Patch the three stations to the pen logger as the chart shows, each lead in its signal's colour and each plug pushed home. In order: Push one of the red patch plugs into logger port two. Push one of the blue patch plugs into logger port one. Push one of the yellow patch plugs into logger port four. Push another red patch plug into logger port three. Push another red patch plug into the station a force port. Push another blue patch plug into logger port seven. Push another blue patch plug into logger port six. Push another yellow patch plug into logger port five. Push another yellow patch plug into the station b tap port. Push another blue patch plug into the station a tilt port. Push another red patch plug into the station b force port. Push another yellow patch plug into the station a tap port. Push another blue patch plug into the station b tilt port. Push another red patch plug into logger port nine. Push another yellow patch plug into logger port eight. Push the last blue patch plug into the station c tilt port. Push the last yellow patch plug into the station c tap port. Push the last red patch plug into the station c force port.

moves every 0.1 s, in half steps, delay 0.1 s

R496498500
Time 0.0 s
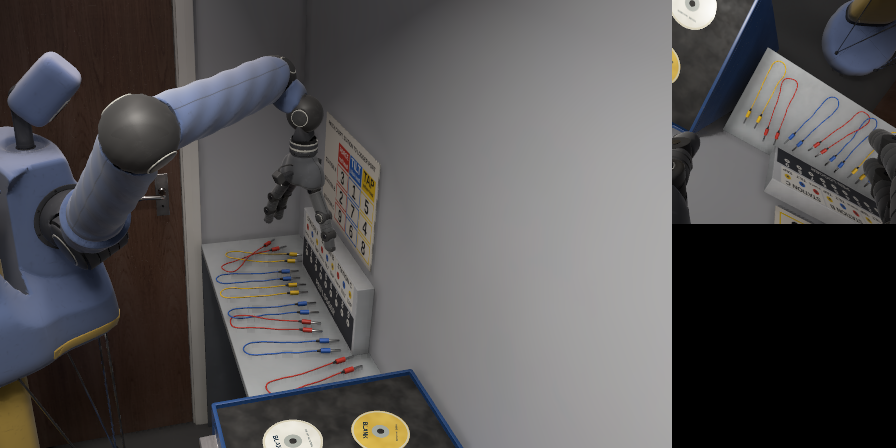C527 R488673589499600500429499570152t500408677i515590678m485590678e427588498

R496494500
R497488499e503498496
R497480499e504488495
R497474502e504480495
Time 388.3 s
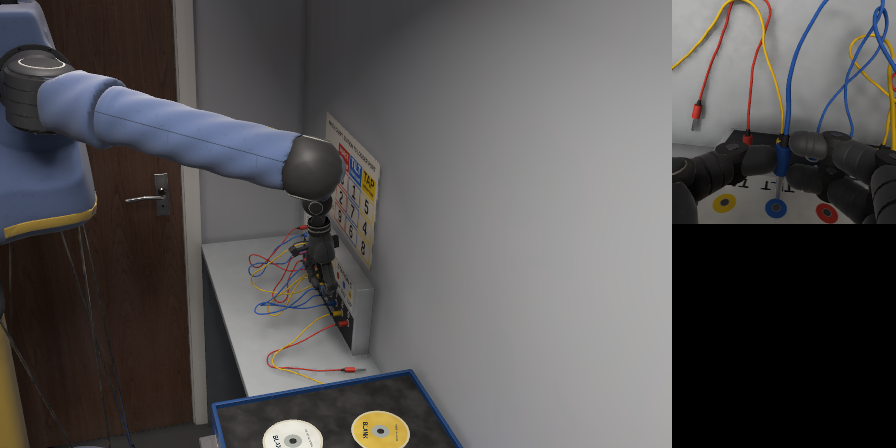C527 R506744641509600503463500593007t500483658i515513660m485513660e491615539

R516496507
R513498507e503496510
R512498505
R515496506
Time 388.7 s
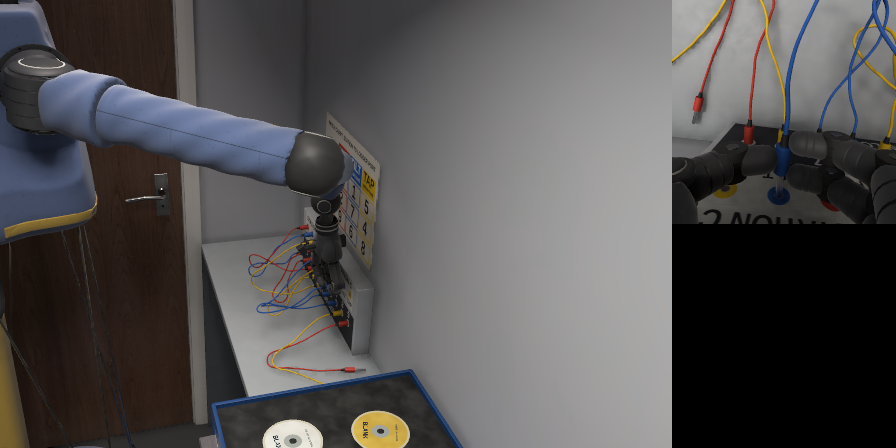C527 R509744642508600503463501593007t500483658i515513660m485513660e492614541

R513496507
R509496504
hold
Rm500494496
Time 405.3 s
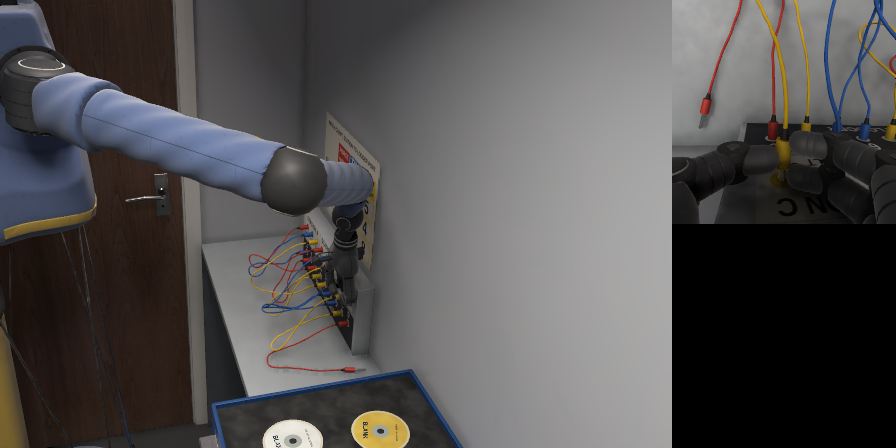C527 R516743631499598518468482593008t500484658i515514660m485514660e484614521

Rt500495500i500505500m500505500
Rm500506500
hold
Rm500504500
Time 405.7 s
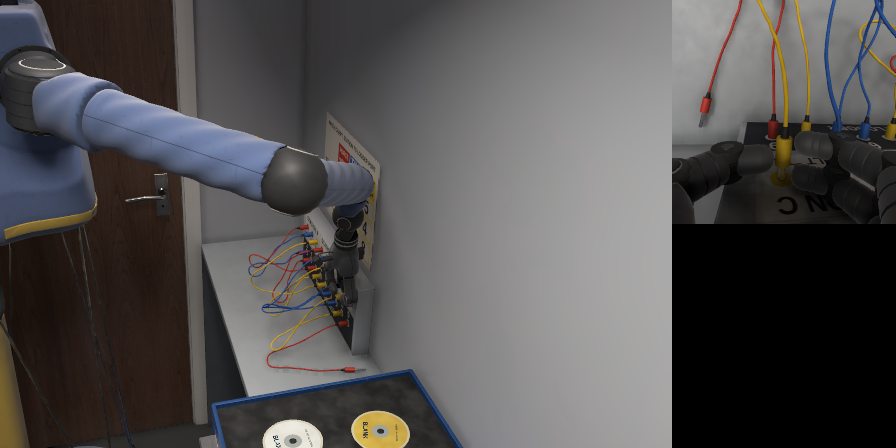C527 R516743631499598518468482593017t500479658i515519660m485519660e484614521

hold
R496498500m500501501
R482500496m500499500
R468500492501500497500m500498500
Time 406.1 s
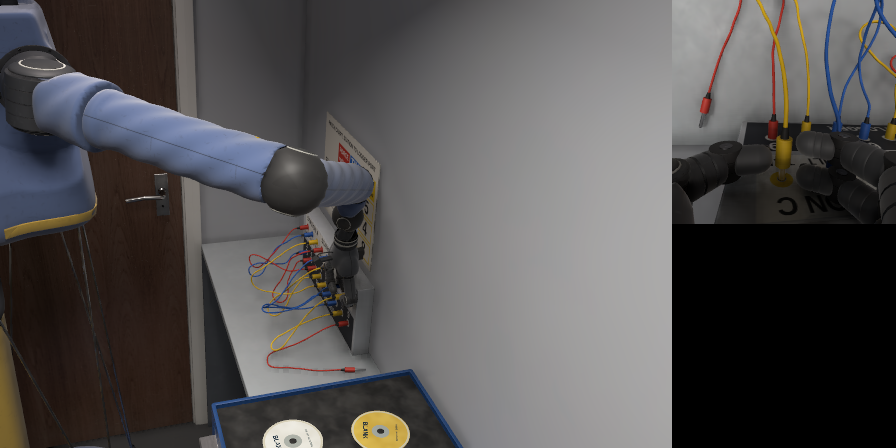C527 R513743630500598518468483593019t500479658i515519660m485521660e484614520

R466500492e492502486
R471500493e494500490
R482500496e496500493
hold
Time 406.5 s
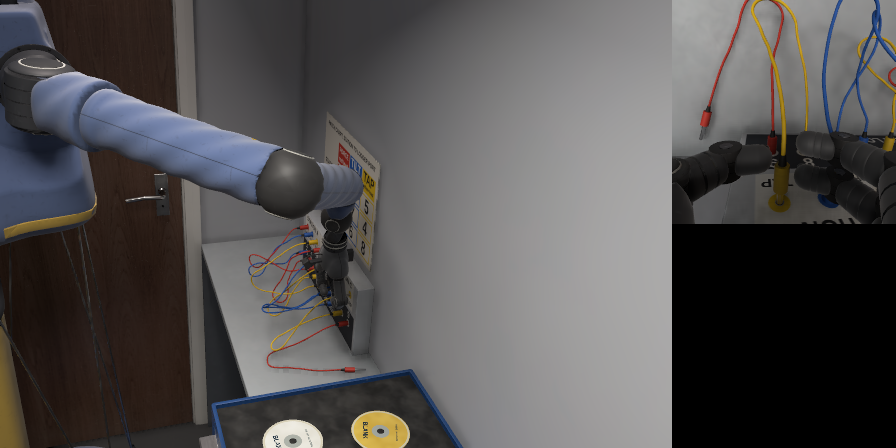C527 R509744629501598519468483593019t500479658i515519660m485520660e483614517

R497498502
Rt500504500i500495500m500496500
Rt500505500m500495500
Ri500495500m500495500
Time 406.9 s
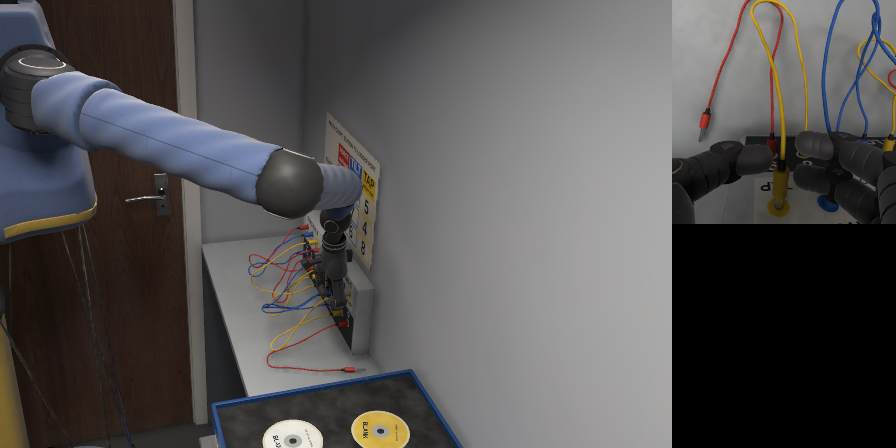C527 R509744629500598519468482593013t500482658i515516660m485517660e483614517

Rt500504500i500494499m500495500
Rt500503500i500495500m500495500
Rt500503500i500495500m500499500
Rt500504500i500495500m500501500
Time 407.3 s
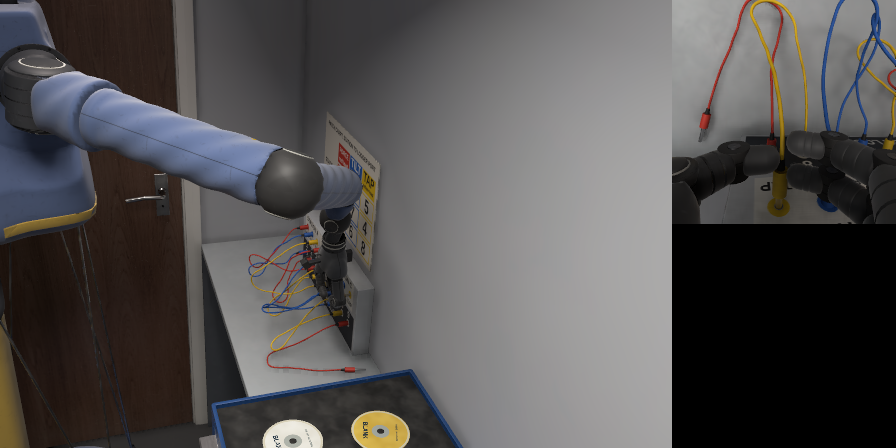C527 R509744629500598519467482593003t500486659i515510660m485513660e483614517

Rt500504500
Rt500499500i500495500
Rt500500499i500499500m500499500
Rt500502499i500498499m500497499
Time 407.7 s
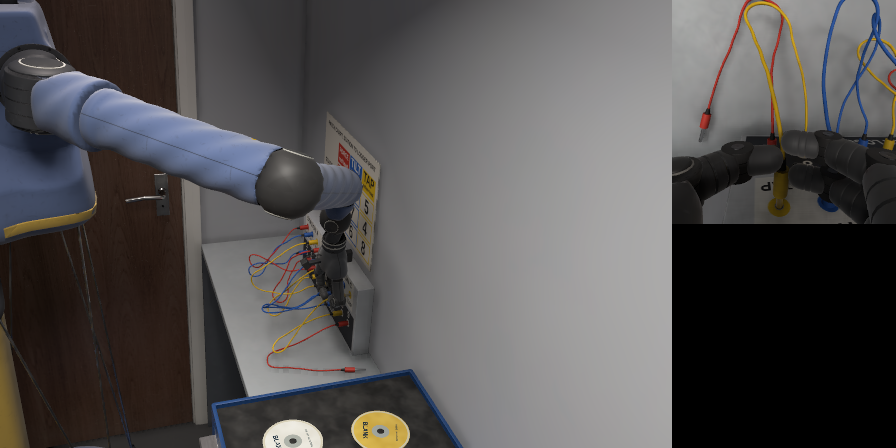C527 R509744629500598519468482593002t500487659i515506661m485515660e483614517

Rt500503498i500499498
R498496501
R504496503t500503499m500497499
R510496506
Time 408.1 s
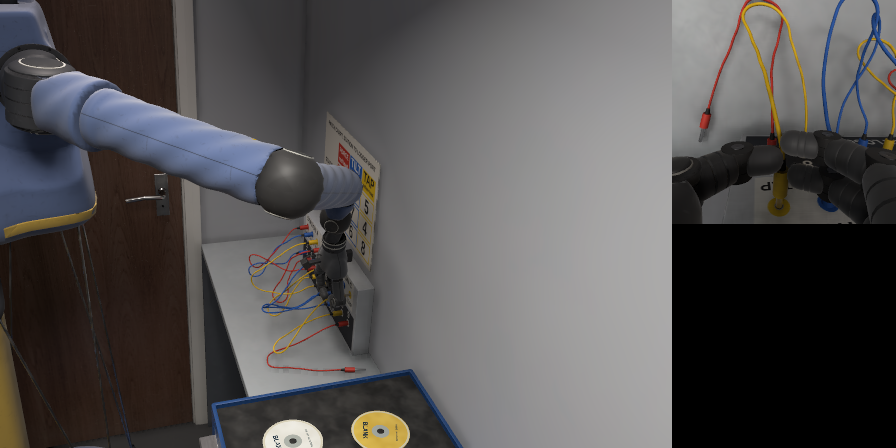C527 R509744629500598519467482593000t500488658i515506659m485514660e483614517

R513496507
R516496507t500502499i500498499
R517498506
R518498508
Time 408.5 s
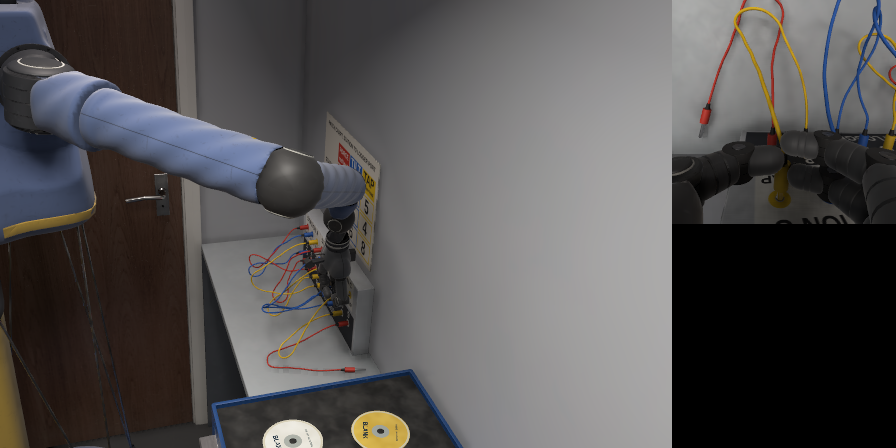C527 R511744630500598519467483593000t500488658i515506659m485514660e483614519

R522498511
R524498510
R518498508
R510498506
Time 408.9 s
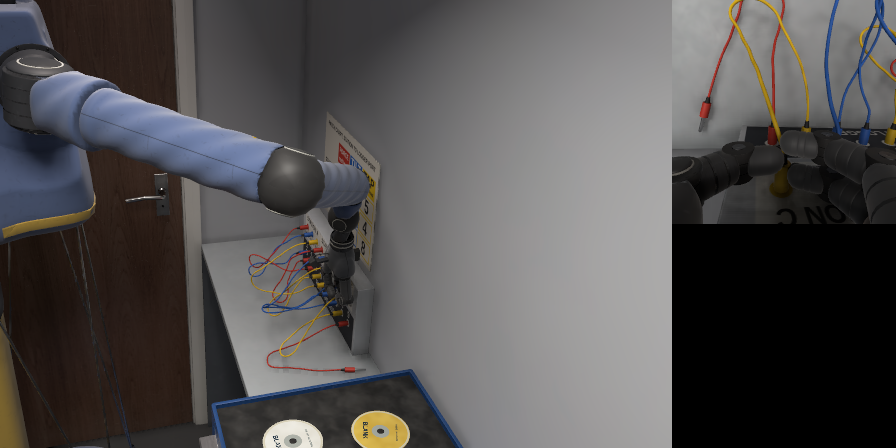C527 R514744631500598519467483593000t500488658i515506659m485514660e484614520

R505496504
R499498503
R494498501
R491498500m500497499
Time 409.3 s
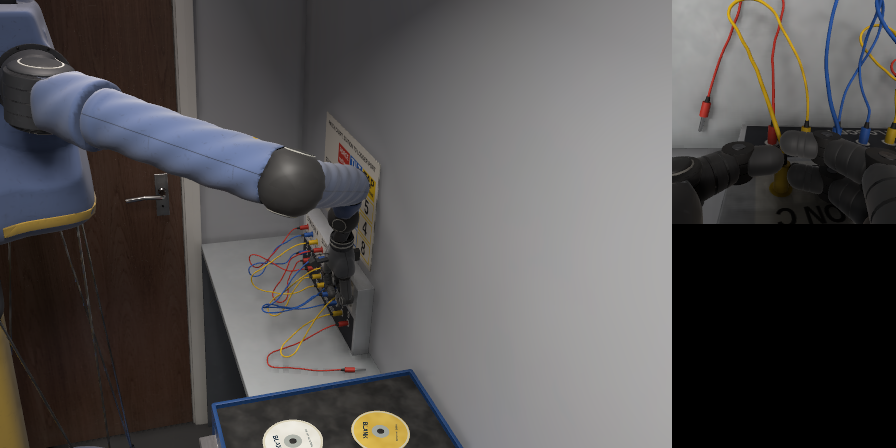C527 R514744631501598519468482593000t500488658i515506659m485514660e484614519

R491498500t500499500i500503500m500499499
Rt500494501i500509501m500504500
Rt500490502i500514501m500506500
Rt500491500m500507500
